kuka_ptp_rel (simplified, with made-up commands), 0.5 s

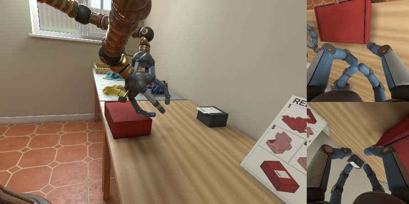R joints 17 84 -121 107 28 -82 23, 718 2 136, 71 -11 -69, 6 99 -9, 55, tips 0 -37 179, 37 0 179, 0 37 179, -37 0 179. L joints 54 78 -99 90 100 -74 -6, 686 258 166, -12 -36 -93, -79 61 -13, 40, tips 0 48 189, 14 1 148, 0 -12 148, -13 1 148. Torso joints 405. Base. Camera 490 -640 380, 28 91 -31, 96 -26 10

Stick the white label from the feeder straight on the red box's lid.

R: PTP_REL {A1 -10.80, A2 -2.07, A3 -5.53, A4 -20.96, A5 -12.07, A6 9.20, A7 -18.44}
R: GRIP(54.9)
L: PTP_REL {A1 -0.02, A2 0.05, A3 0.01, A4 0.12, A5 -0.03, A6 0.01, A7 0.14}
L: GRIP(32.6)
L: SET_thumb({thumb_x 0.0, thumb_y -5.4, thumb_z -1.8})
L: SET_index({index_x -0.3, index_y 0.4, index_z 2.4})
L: SET_middle({middle_x 0.0, middle_y 0.3, middle_z 3.6})
L: SET_ring({ring_x 0.6, ring_y -0.7, ring_z 3.5})
